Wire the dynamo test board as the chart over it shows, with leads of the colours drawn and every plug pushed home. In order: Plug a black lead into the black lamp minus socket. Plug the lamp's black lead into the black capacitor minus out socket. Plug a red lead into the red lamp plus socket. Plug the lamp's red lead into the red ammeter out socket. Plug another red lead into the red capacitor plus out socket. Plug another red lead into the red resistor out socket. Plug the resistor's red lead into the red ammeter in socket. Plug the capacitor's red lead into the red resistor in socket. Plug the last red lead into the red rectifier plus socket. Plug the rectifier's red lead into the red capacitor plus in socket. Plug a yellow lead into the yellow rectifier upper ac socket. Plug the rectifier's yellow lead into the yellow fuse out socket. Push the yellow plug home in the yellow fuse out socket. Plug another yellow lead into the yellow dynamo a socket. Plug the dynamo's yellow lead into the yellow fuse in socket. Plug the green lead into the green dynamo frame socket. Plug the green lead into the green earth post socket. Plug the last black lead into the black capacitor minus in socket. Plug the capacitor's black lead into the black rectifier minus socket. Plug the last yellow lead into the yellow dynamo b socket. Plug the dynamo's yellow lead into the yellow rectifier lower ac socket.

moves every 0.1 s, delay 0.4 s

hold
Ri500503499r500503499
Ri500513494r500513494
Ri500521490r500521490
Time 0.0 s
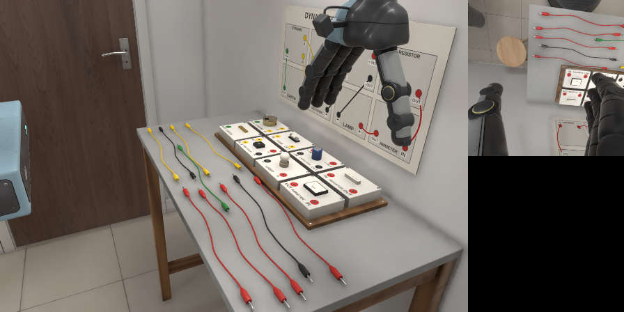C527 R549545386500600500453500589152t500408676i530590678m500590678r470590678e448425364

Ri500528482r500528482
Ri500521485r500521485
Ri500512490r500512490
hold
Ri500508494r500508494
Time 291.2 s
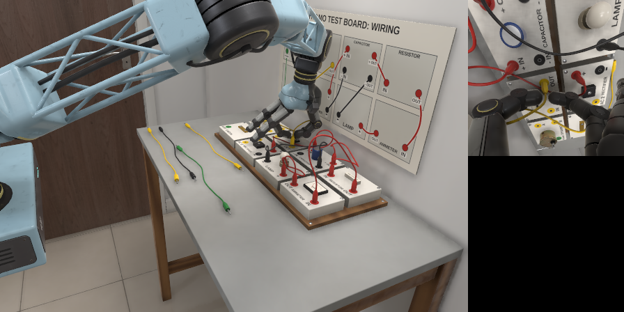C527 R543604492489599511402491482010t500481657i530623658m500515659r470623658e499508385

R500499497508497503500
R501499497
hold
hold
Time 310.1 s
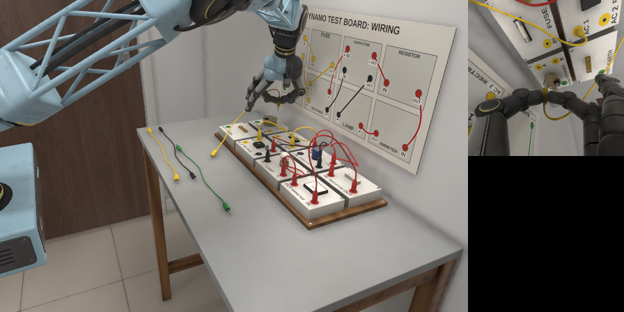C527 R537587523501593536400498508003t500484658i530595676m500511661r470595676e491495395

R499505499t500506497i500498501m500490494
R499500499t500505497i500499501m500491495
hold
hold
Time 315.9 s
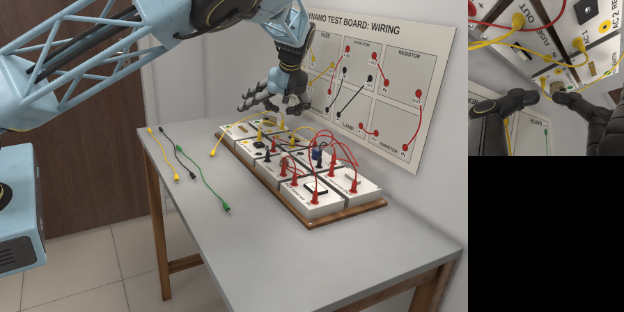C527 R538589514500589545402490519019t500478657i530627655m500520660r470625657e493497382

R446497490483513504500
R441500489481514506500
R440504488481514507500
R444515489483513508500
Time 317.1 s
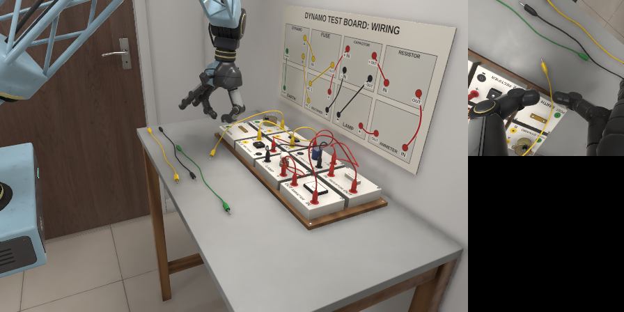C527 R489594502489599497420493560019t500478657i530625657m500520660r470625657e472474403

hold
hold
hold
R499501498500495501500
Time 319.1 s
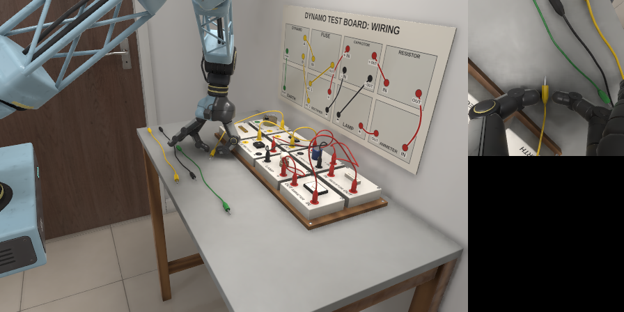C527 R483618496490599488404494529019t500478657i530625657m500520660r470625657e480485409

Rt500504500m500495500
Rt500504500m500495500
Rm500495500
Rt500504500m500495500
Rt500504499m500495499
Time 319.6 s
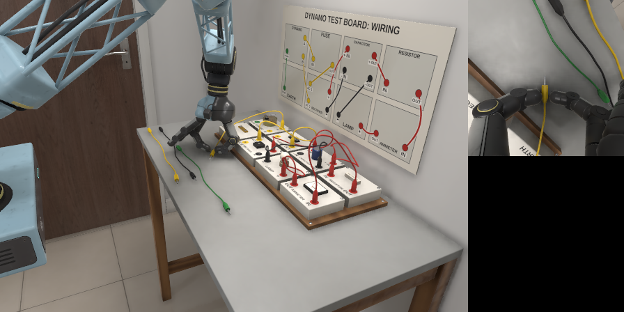C527 R483618496490599488404494529010t500482658i530625657m500516660r470625657e480485409

Rt500502498i500499501m500496497r500499501
Rt500505495i500494506m500490493r500494505
Rt500509493i500493506m500484489r500493506
Ri500493506r500493506
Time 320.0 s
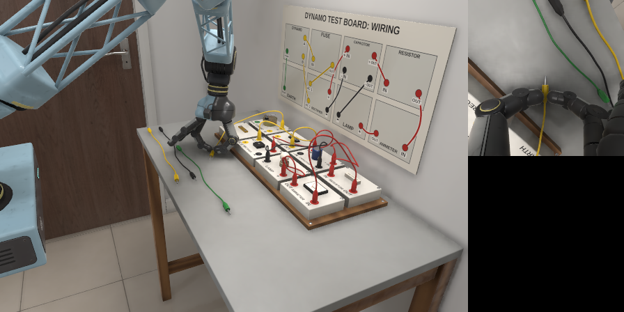C527 R483618496490599488404494529004t500484659i530625657m500512661r470625657e480485409

Rt500511493i500492506m500484490r500492506
Ri500492506r500492506
Ri500492506r500492506
Ri500492505r500492505
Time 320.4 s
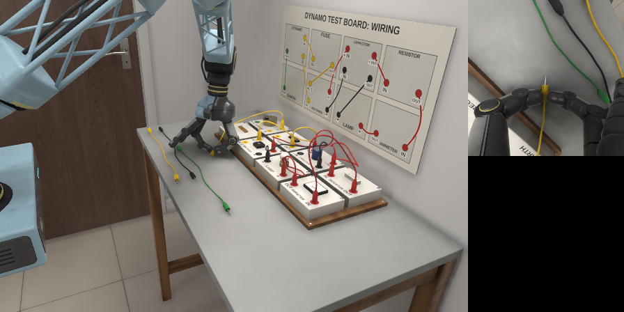C527 R483618496490599488404494529003t500484658i530621660m500511660r470621660e480485409

Ri500492505r500492505
hold
Ri500493504r500493504
hold
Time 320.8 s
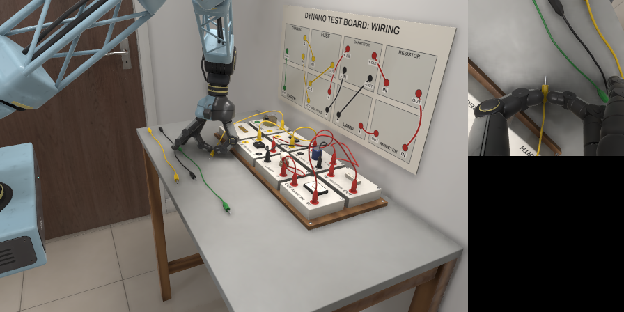C527 R483618496490599488404494529003t500484659i530611668m500511660r470611668e480485409

hold
Ri500496502r500496502
hold
hold
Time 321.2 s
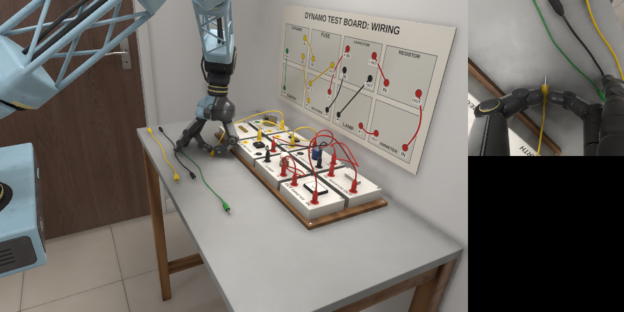C527 R483618496490599488404494529003t500484659i530603673m500511660r470603673e480485409

R500489499
R500476499i500498501r500497501
R500461500
R501453502501499500500
R505457510503497499500r500498501
R509466520506496499500
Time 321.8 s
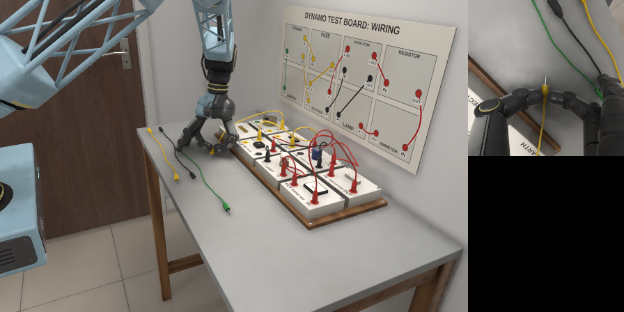C527 R483615496490599488404494529003t500484659i530598675m500511660r470598675e479484408

R515478534511493498500
R519488545516489498500
R521499551518488498500
R522507552519488498500
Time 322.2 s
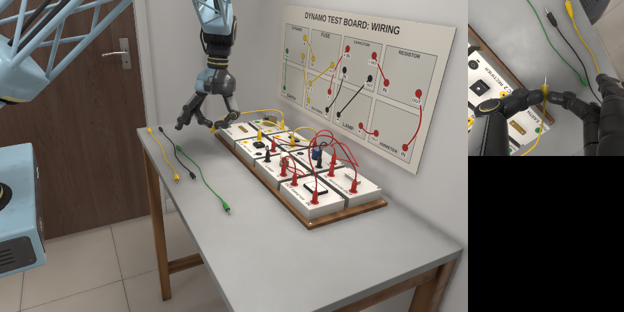C527 R485597499492599492404494526003t500484659i530597676m500511660r470595676e474476403

R522513552519488499500
R521515550519489500500
R519517545517490501500
R516517538515491501500
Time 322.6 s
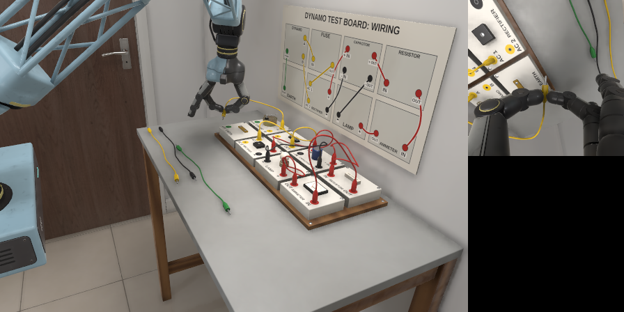C527 R493593519494599513401492509003t500484659i530597676m500511660r470594677e478480403

R511519527511494500500
R507523516507497500500
R502524508
R500524502502500500500
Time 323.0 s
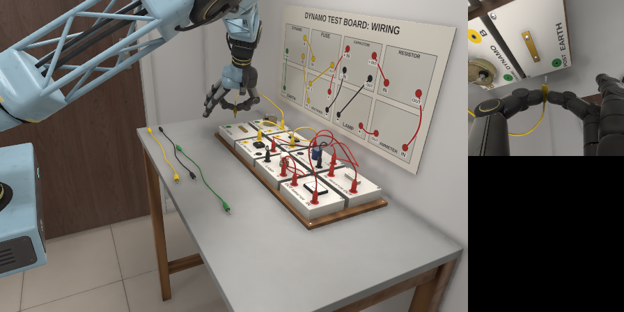C527 R501599540489593535401491491003t500484659i530597676m500511660r470594677e488497406

R500514500
R500505499
hold
hold
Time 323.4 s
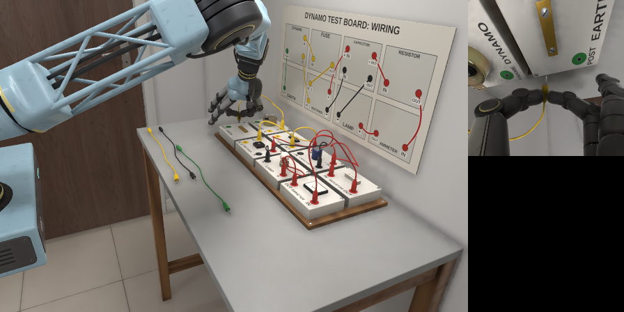C527 R504607546486590542401492486003t500484659i530597676m500511660r470594677e494509408

hold
R501494495
R502488491
R502487490498499500500
R502491492497499500500
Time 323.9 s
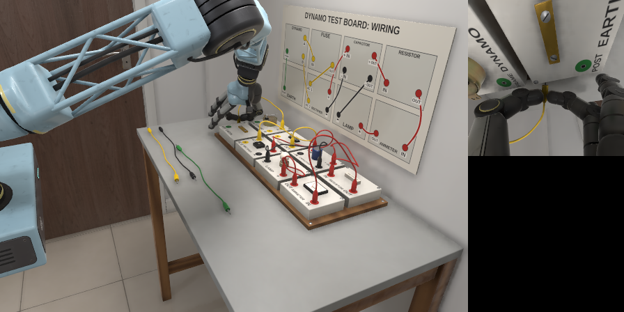C527 R504611546487590543401492486003t500484659i530597676m500511660r470594677e495511408

R502493493497500499500
R502493491496500499500
R501494491496500500500
R501497492497500500500
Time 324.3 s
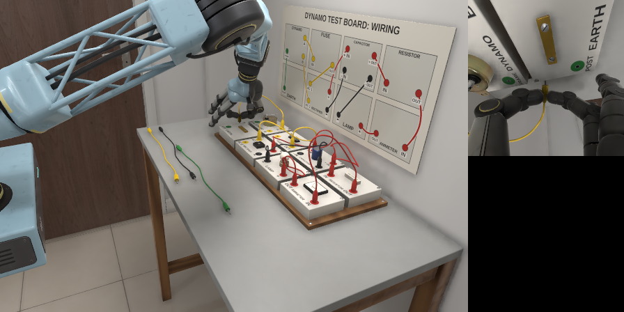C527 R504607544487590542401492486003t500484659i530597676m500511660r470594677e494509406

R501498493497500500500
R501498494
R500497498
R500494499
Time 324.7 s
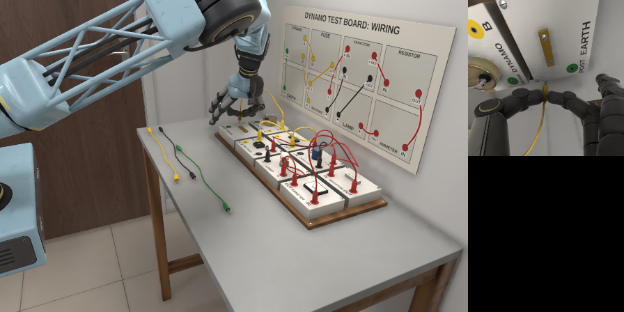C527 R505604540487592537401492486003t500484659i530597676m500511660r470594677e493506406

R500487499
R503481497500501499500
R511477488500506499500
R518477479500512499500
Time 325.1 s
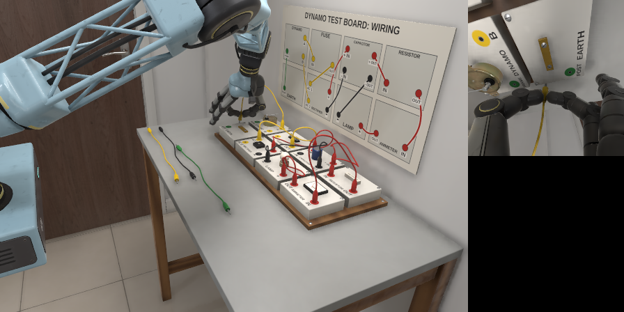C527 R505603538487593535401492486003t500484659i530597676m500511660r470594677e493504405

R527477469500517498500
R533477464500520497500
R536479460499522497500
R536484460499522498500
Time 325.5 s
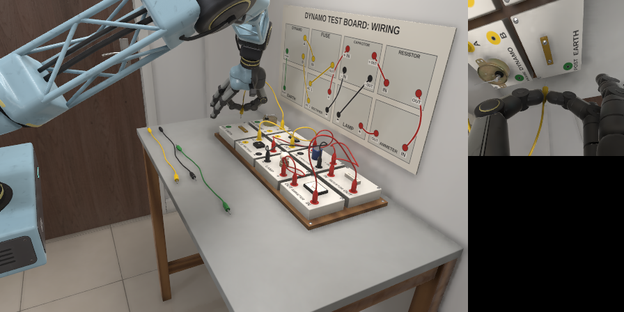C527 R508596535489593535401493490003t500484659i530597676m500511660r470594677e491499402

R532493464499520498500m500484491
R527504471499517498500
R516520483499510498500
R507531492499505499500
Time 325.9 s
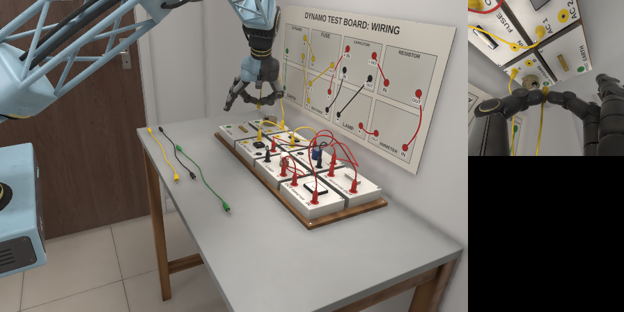C527 R521587520503593536402496519003t500484659i530597676m500511660r470594677e485485391

R502533497
R500526500
R499514500
hold
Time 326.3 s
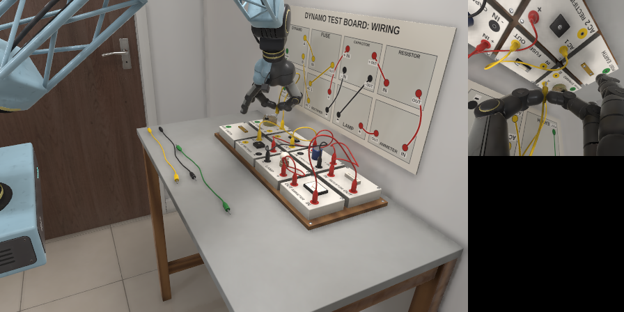C527 R533588508514593533409499542003t500484659i530597676m500511660r470594677e481479387

hold
R500499500
hold
hold
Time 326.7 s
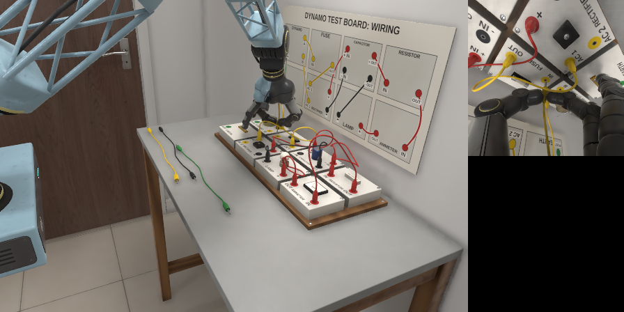C527 R534599508514593533410499543003t500484659i530597676m500511660r470594677e483483389

hold
R500504501504500496500t500514491m500482489r500501499
R500508502507500493500t500518488m500475483
R500507503505499495500t500518487m500474482
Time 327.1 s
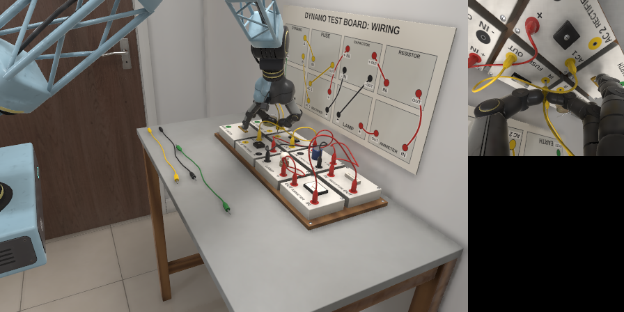C527 R534599507515593533410499543003t500484659i530597676m500511660r470594677e483483389

R501506503t500519487m500473482
R501505502
R500504500
R500504500
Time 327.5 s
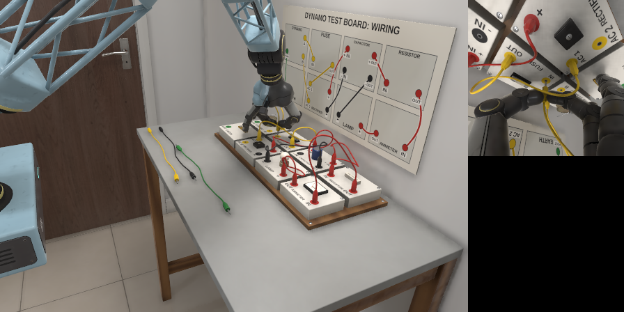C527 R534601508519591537410501543003t500484659i530597676m500511660r470595676e481481390

R500505499501500502500
R500506499503500506500
R500506499505500509500
R501505499504500508500i500499500m500471478r500499501
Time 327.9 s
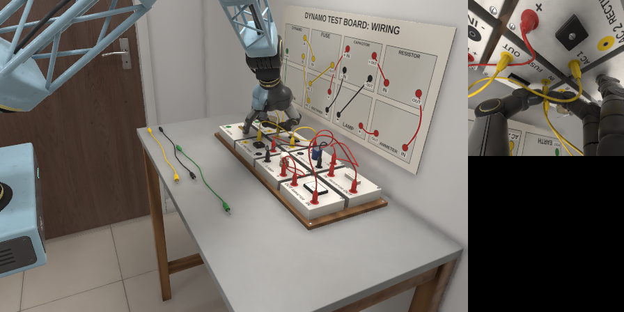C527 R534603509520590539410502543003t500484659i530597676m500511661r470595676e482481390

R500505500
hold
Rt500519488i500499500
hold
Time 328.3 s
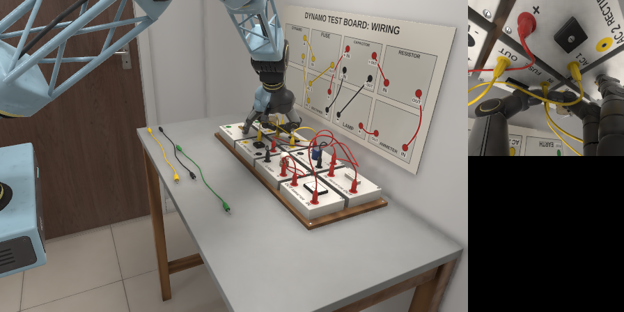C527 R534604509514590542410494543003t500485659i530597676m500511662r470595676e486487385

hold
Rt500523484m500464470
R500504500t500524482m500462468
R500505500t500525482
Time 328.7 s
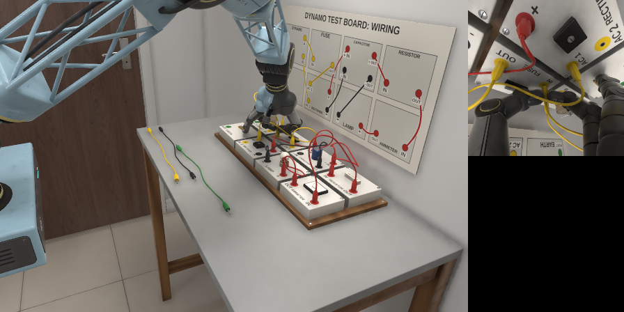C527 R534605509511589544410490543003t500485658i530595676m500512662r470594677e488489383

Rm500462467
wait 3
R500508500
R500512500
R500513500
R499512500
R499513500
R499515500
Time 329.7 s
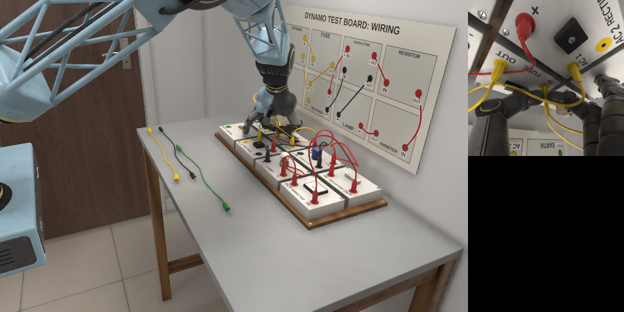C527 R534606509511589544410490542003t500485658i530595676m500512662r470594677e489489383

hold
hold
hold
R499512500t500522484i500502499m500465471r500503498
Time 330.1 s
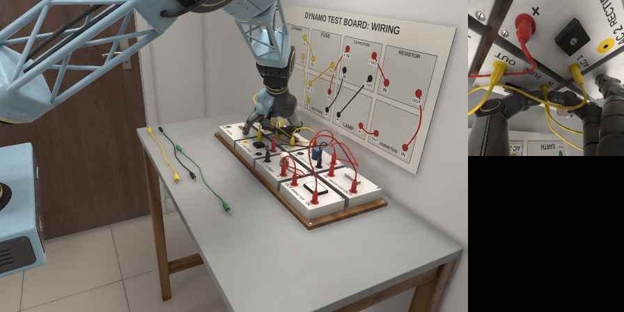C527 R534606508511589544410489542003t500485658i530596676m500512662r470594677e489490383

R499509500t500511492i500510495m500479485r500515492
R499508500t500498498i500522487m500499496r500517491
R499506500t500494500i500524485m500507499r500522487
Rt500493500i500519487m500509499r500516489
Rt500494501i500511491m500509501r500512490
Rt500497501m500504501r500508493
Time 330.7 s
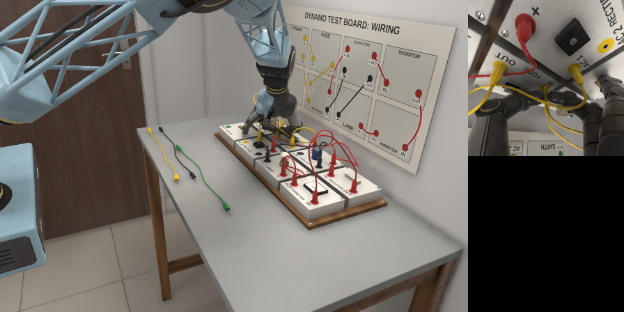C527 R534606509510589544410490542003t500485658i530601673m500512661r470602673e489490383

hold
R500498499i500504497m500499500
R498488496
R497475494i500504497
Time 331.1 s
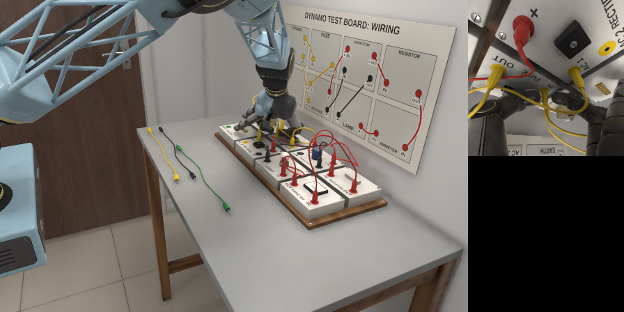C527 R534608509510589544410490542017t500479657i530623659m500520660r470621660e489491384

R497458493t500501500i500501499
R496447494
R497447494
R496455492499499501500i500502498
